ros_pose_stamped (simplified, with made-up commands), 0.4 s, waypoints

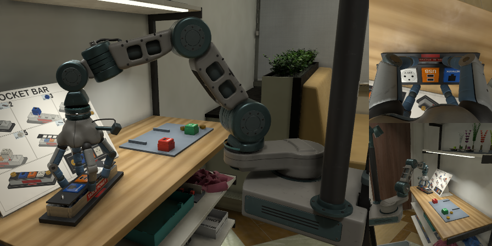R 477 427 54, 0 0 -100, 37 93 0, 82, tips 0 -50 157, 50 0 157, 0 51 157, -51 0 157. Base. Camera -159 871 392, 56 -78 -26, -82 -58 -2
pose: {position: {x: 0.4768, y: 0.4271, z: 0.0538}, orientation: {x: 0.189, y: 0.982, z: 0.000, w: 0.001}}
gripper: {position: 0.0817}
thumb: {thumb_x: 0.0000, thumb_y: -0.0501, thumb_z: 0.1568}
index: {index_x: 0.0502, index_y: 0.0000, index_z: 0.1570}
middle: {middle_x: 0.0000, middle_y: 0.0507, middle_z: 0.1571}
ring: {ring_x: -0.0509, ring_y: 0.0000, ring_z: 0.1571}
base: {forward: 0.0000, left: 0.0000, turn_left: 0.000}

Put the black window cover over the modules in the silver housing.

pose: {position: {x: 0.4768, y: 0.4273, z: 0.0517}, orientation: {x: 0.189, y: 0.982, z: 0.000, w: 0.001}}
gripper: {position: 0.0887}
thumb: {thumb_x: 0.0000, thumb_y: -0.0548, thumb_z: 0.1567}
index: {index_x: 0.0550, index_y: 0.0000, index_z: 0.1571}
middle: {middle_x: 0.0000, middle_y: 0.0555, middle_z: 0.1572}
ring: {ring_x: -0.0556, ring_y: 0.0000, ring_z: 0.1572}
base: {forward: 0.0002, left: 0.0000, turn_left: 0.000}
